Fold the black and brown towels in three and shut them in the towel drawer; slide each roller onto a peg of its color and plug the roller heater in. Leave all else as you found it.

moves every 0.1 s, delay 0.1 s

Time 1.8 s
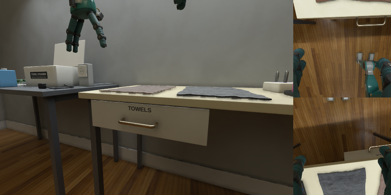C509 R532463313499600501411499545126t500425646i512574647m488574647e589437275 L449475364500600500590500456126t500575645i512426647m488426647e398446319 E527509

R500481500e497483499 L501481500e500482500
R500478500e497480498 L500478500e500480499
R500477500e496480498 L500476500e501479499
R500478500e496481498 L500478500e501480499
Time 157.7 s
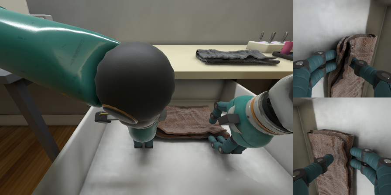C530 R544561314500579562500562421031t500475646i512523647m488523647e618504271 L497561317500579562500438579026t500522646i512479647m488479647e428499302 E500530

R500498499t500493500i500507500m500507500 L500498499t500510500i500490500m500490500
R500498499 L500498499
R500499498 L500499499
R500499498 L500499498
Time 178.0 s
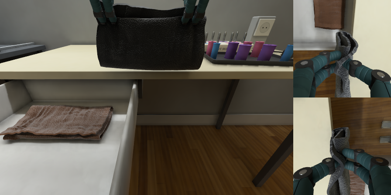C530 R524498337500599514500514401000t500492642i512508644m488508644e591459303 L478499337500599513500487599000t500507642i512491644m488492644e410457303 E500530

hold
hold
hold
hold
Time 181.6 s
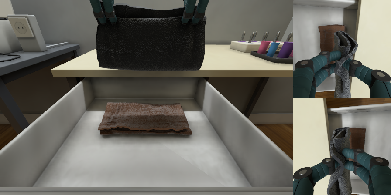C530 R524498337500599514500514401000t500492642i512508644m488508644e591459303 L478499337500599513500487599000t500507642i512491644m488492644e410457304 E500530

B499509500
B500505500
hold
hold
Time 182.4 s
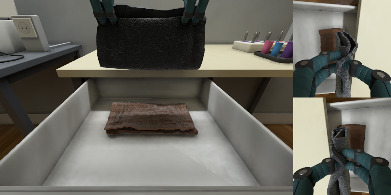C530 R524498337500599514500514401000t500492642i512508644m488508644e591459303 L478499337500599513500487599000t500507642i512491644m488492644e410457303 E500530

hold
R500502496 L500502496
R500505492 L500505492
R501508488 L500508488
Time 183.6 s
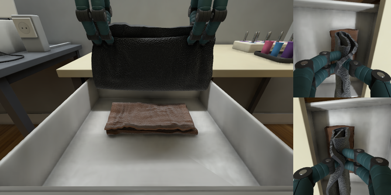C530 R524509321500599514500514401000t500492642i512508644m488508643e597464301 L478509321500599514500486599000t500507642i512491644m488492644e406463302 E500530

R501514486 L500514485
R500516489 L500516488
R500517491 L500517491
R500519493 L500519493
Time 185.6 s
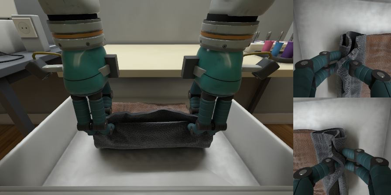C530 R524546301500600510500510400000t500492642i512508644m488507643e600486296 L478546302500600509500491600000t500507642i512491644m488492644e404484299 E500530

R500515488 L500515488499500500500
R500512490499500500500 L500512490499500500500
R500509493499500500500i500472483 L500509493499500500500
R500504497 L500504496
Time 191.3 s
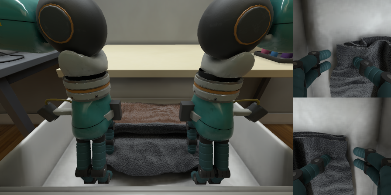C530 R525561294500600495500495400040t500471646i512528646m488528647e599495293 L478561294499600494500506600038t500528646i512472647m488472646e405493296 E500530

R500490500 L500490500
R500488500 L500488500
R500488500499500500500 L500488500t500501500
R500489501 L500489500
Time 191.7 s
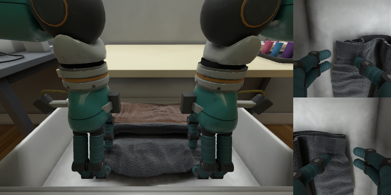C530 R525556294500600495500495400040t500471646i512528646m488528647e599492294 L478557294500600494501506600039t500528646i512472647m488472646e405491297 E500530

R500489500 L500489500
R500489500 L500488500
R500489500 L500488500
R500490500 L500491500
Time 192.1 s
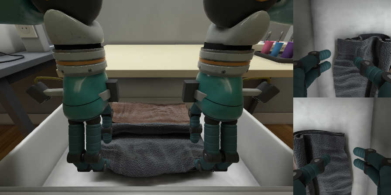C530 R525552294500600494500494400040t500471646i512528646m488528647e600490295 L478552294500600494501506600040t500529646i512472647m488472646e404488297 E500530

R500493500 L500494500500500499500
R500497500 L500496500
L500499500500500500500
hold
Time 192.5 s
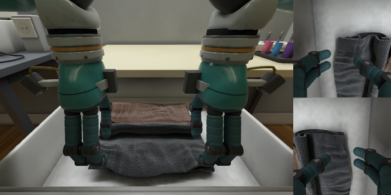C530 R525549294500600494500494400040t500471646i512528646m488528647e600489296 L478549294500600495501505600040t500529646i512472647m488472646e404488298 E500530

R500500501
hold
R499501502502500501500 L500501502502500500500
R500502505503500501500 L501502505503500500500
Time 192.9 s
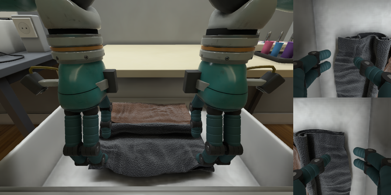C530 R525549294500600495500495400040t500471646i512528646m488528647e600489295 L478550294500600495501505600040t500529646i512472647m488472646e404488298 E500530

R500504508505500500500 L501504508505500500500
R500505511507500499500 L500505511507500500500
R500505512508500500500 L500505512508500500500
R500505513508500500500 L500506512508499500500
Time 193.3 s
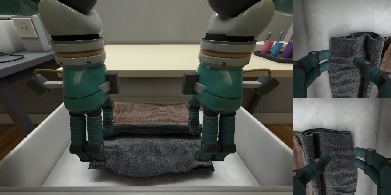C530 R525551298500600503500503400040t500471646i512528646m488528647e600489295 L478551298500600504501496600040t500529646i512472647m488472646e404488298 E500530

R500507511507500500500 L500508511507499500500
R499509509507499500500 L500509510506500500500
R499512507 L500511507504500500500
R500513504 L500513504
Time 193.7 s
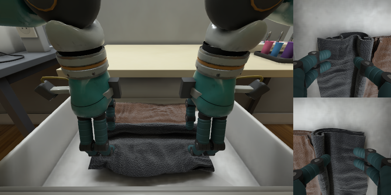C530 R524554303500599513501513401040t500471646i512528646m488528647e599491295 L478555303500599513500487599040t500529646i512472647m488472646e405490297 E500530

R500514502 L500514502e501505499
R500514500 L500514501e501504499
R500512500 L500512501
R500508501 L500508501
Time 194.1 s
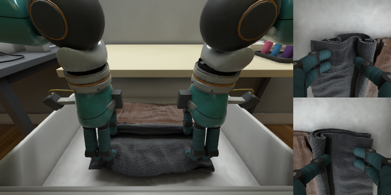C530 R524560304500599514501514401040t500471646i512528646m488528647e599494294 L478561304500599514500486599040t500529646i512472647m488472646e405493296 E500530

R500505501 L500505500
hold
hold
Li500498501
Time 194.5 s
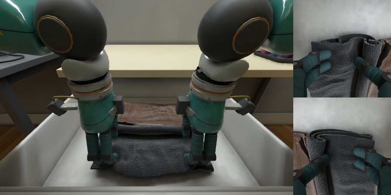C530 R524562304500599514501514401040t500471646i512528646m488528647e599495294 L478562304500599514500486599040t500529646i512472646m488472646e405493296 E500530

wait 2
R500501500m500499500 Li500498500
hold
R500501500
R500501500 L500501500m500499501
R500502500 Li500498501
R500501499 L500501499
R500501498 L500501498
R500501497 L500501496m500499500
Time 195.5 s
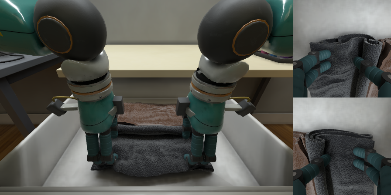C530 R524562304500599514501514401039t500471646i512527646m488527646e599495294 L478562304500599514500486599040t500529646i512472647m488472647e405493296 E500530

R500501495i500501501 L500501495
R500501494m500501500 L500501494
R500501494i500502501 L500501494
R500501495 L500501495
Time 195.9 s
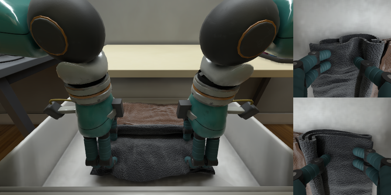C530 R524563301500599514501514401039t500471646i512527647m488526646e599496293 L478563301500599514500486599040t500529646i512472647m488472647e405494296 E500530

R500502495m500502501 L500501495i500497500
R500502495i500503501 L500501494
R500501494i500503500m500503501 L500501494
R500501494 L500502495
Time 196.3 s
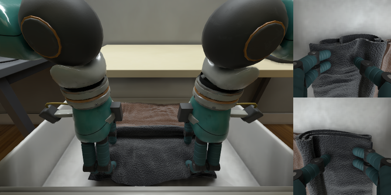C530 R524563299500599514501514401039t500471646i512527647m488527647e599496293 L479563299500599514500486599040t500529646i512472646m488472647e405495296 E500530

R500502494i500504501 L500501495
R500502494i500504501m500503501 L500501495m500499500
R500502494 L500501495
R500502494m500504501 L499501495
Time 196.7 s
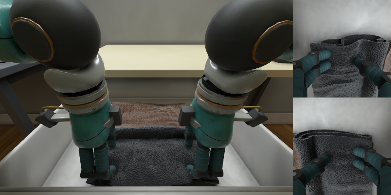C530 R524563297500599514500514401040t500471646i512527647m488527647e599497293 L479563297500599514500486599040t500529646i512472646m488472647e405496295 E500530

R500502494 L499501495i500498501
R500502493 L500501495m500498500
R501502494m500504500 L500501495
R501502495i500504500 L500501496
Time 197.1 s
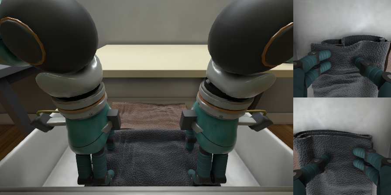C530 R524563295499599514501514401040t500471646i512527647m488528647e599498292 L478563295500599514500486599040t500529646i512472646m488472646e405497295 E500530

R500502496 L500501497i500497501m500498500
Ri500504501 L500501498
Ri500504501
Rm500503501
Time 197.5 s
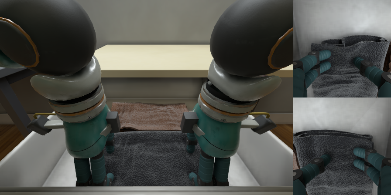C530 R524563294500599514500514401040t500471646i512528646m488528646e599498292 L478563294500599514500486599040t500529646i512472647m488472646e405497295 E500530

R500502499
R500501499
R500498499 L500498501
R500494500500501500500 L500493501499500500500
R500489501499501500500i500503501 L499488502m500499501
R501484502 L499485504499500500500
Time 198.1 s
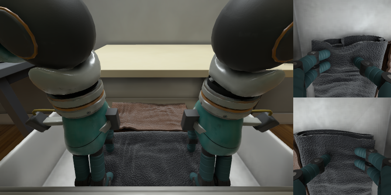C530 R524560294500599513500513401043t500471646i512531647m488530647e599496293 L478560294500599513500487599041t500529646i512470647m488471646e405495295 E500530

R501482504498500500500i500498500m500498500 L500483505498500500500i500501500m500501500
R500482506 L501482506
R500484509i500497499 L500484509499500500500i500502499
R500486511499500500500 L500486511
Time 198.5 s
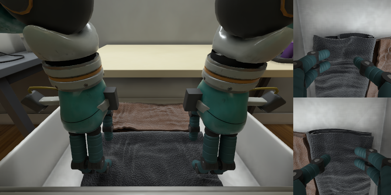C530 R525553296500599511500511401041t500471646i512529647m488529647e600492294 L478553297500599511500489599041t500529646i512471647m488471647e405491297 E500530

R500487512 L500487512499500500500
R500487513 L500487513
R500487513 L500487513
R500487513499500500500 L500487513
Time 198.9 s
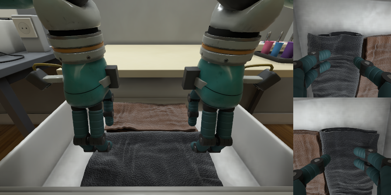C530 R525547302500599510500510401041t500471646i512528646m488529647e600487296 L478547302500600510500490600040t500529646i512472646m488471647e404487298 E500530

R500487513 L500487513499500500500
R500487512 L500488513
R500490510 L500490511e499489503
R500493507 L500492507
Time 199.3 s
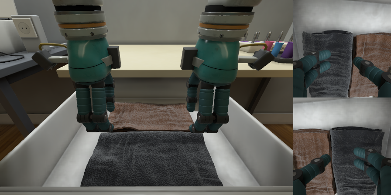C530 R525541307500600509500509400041t500471646i512528646m488529647e600483297 L478542307500600509500491600040t500529646i512472646m488471647e404482299 E500530

R500496504 L500496503
hold
hold
hold
R501492500498500500500t500499500i500501500 L497494499501500500500t500497500i500502500m500502500
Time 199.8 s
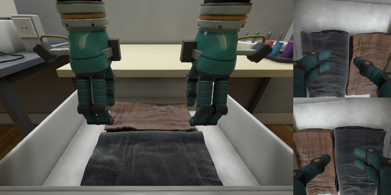C530 R525540308500600509500509400041t500471646i512528646m488529647e600483297 L478541308500600509500491600040t500529646i512472646m488471647e404481299 E500530

R502481501497500500500t500498500i500502500m500502499 L494486499t500488497i500508498m500509498
R503470502496500499500 L491478498502500500500t500496500i500505500m500505500
R504463502494500499500t500497500i500503500m500503500 L488474497503500500500t500494498i500504499m500505499
R508460503495500500500 L485476496504500500500t500483493i500514496m500514496
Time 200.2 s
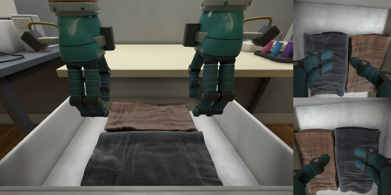C530 R526531308500600504500504400044t500469646i512530646m488530646e600476298 L475534307500599511500489599028t500522644i512477646m488477646e400476298 E500530

R512461504496500500500t500497500i500503500m500503500 L481480495504500500500t500497501i500503501m500503501
R516463504 L480485494505500500500t500501503i500501502m500502502
R520464505t500497500i500503500m500503500 L478489493505500500500t500504504i500499502m500500502
R522466506 L477492493505500500500i500503501m500503501
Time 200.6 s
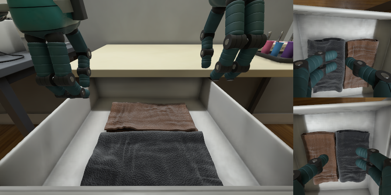C530 R532514310500600500500500400049t500466646i512533646m488533647e605466296 L467525305500598519500481598018t500517645i512482646m488482646e391470293 E500530

R522468506t500497500i500503500m500503500 L478494493505501501500t500492497i500506498m500506498
R516476504m500502500 L490495496505504501500t500497500i500502500m500503500e493526491
R510485502 L497495500504504501500t500493498i500505498m500506498e506567494
R507490502e504489495 L490499501501499500500t500480490i500517493m500517493e512586486
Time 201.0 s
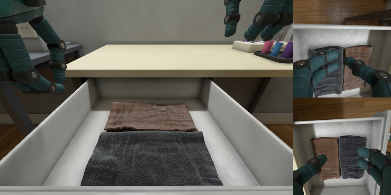C530 R540502312500600500500500400055t500464646i512535646m488535647e610460292 L461522303501597526504474597010t500513644i512486646m488487646e387481288 E500530

R507490502e505487495 L486501500499495499500t500499500i500501500m500501500e509564483
R507490502e504489495 L491502499t500488494i500510496m500510496e505529491
R507489502e504490495 Lt500510506i500494504m500493504
R506492502e503492496 L501500500t500509504
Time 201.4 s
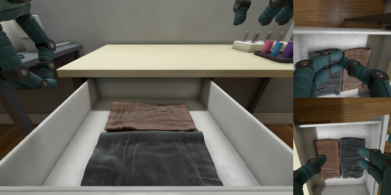C530 R543497312500600500500500400055t500463645i512535646m488535647e612455290 L457522303501597525500475597000t500503641i512494643m488495643e389498283 E500530

Re503495497 Lm500494503
hold
hold
hold
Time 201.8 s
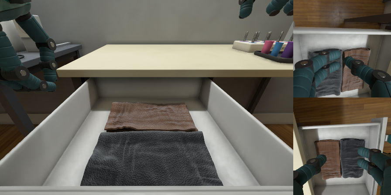C530 R544496313500600500500500400055t500463645i512535646m488535647e613454289 L457522303500597525500475597008t500513645i512488647m488489647e390498283 E500530

B500499500
B498497500
B496493500
B494489500
B492485500
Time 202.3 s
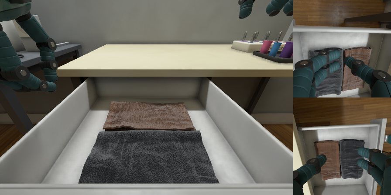C530 R544496313500600500500500400055t500463645i512535646m488535647e612454289 L457522303500597525500475597008t500513645i512488647m488489647e389498283 E500530

B489481500
B487478500
B486475500
B485473500
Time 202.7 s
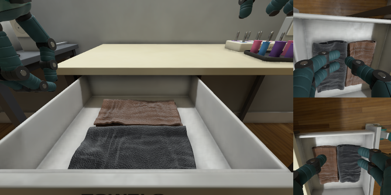C530 R544496313500600500500500400055t500463645i512535646m488535647e611454290 L457522303500597525500475597008t500513645i512488647m488489647e388498284 E500530

B483470500
B481467500
B480466500
B480464500
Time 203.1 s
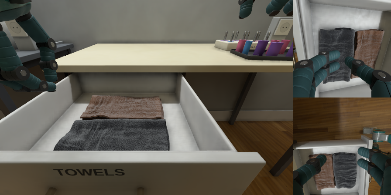C530 R544496313500600500500500400055t500463645i512535646m488535647e613454289 L457522303500597525500475597008t500513645i512488647m488489647e390498283 E500530

B479463500
B479462500
B478461500
B478461500
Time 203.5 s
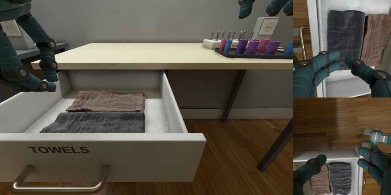C530 R544496313500600500500500400055t500463645i512535646m488535647e613454289 L457522303500597525500475597008t500513645i512488647m488489647e390498283 E500530

B478462500
B479464500
B480464500
B481466500
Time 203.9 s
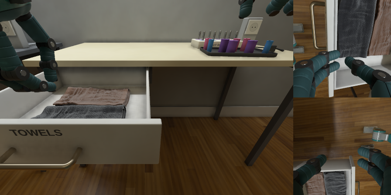C530 R544496313500600500500500400055t500463645i512535646m488535647e613454289 L457522303500597525500475597008t500513645i512488647m488489647e390498283 E500530

B482468501
B483470501
B485472500
B486476499
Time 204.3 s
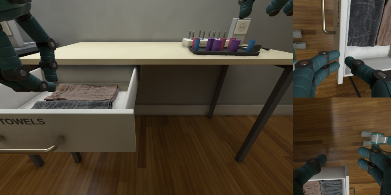C530 R544496313500600500500500400055t500463645i512535646m488535647e613454289 L457522303500597525500475597008t500513645i512488647m488489647e390498283 E500530

B488479500
B490482500
B492486500
B494490500
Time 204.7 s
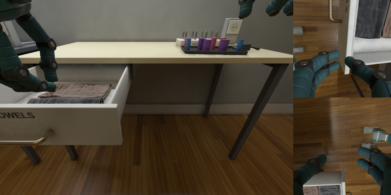C530 R544496313500600500500500400055t500463645i512535646m488535647e612454289 L457522303500597525500475597008t500513645i512488647m488489647e390498283 E500530

B496494500
hold
hold
hold
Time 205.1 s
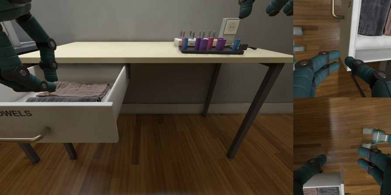C530 R544496313500600500500500400055t500463645i512535646m488535647e613454289 L457522303500597525500475597008t500513645i512488647m488489647e390498283 E500530

hold
hold
L502504500500501500500t500497500i500503500m500504500e498499499
L503509500500502500500t500496500i500505500m500505500e497497498
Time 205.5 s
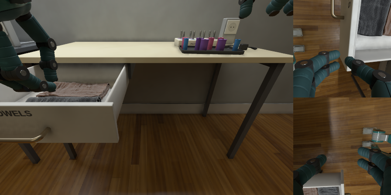C530 R544496313500600500500500400055t500463645i512535646m488535647e613454289 L457523303500597525501475597007t500513645i512488647m488489647e390498283 E500530

L504513500501503500500t500496500i500505500m500505500e495497498
L505517500501504500500t500496500i500505500m500505500e495496498
L506519500501504500500t500496500i500504500e495494498
L506519500501504500500t500499500i500501500m500501500e497494499
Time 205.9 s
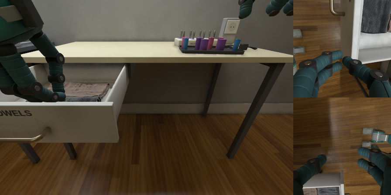C530 R544496313500600500500500400055t500463645i512535646m488535647e612454289 L460530303501596526506473596000t500508645i512494647m488495647e388496282 E500530

L506519500501505499500t500489495i500509496m500509496e497500497
L505519500502505499500t500476485i500520489m500521489
L503519499504503499500t500465473i500530481m500530480e499515490
L503519499506503499500t500471478i500525484m500526483e504539478
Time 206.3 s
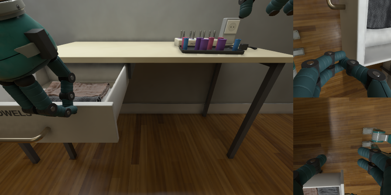C530 R544495313500600500500500400055t500463645i512535646m488535647e612454289 L462538303504595530512470595000t500500641i512500644m488501644e387499280 E500530

L502520500506503499500t500480485i500518489m500518489e515569460
L499520500507502499500t500493496i500506498m500505498e520573449
L497520501507501499500t500498499i500501501m500500501e509545457
L498518504508502499500t500510506i500491506m500490506e496515472
